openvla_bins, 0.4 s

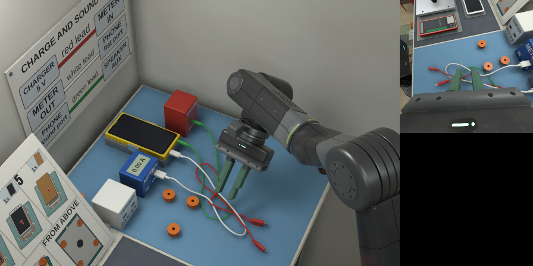R 57 122 1248, -38 90 21, -82 -44 38, 21. Camera 1089, 0 -66 -75

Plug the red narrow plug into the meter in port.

154 157 107 129 60 52 49
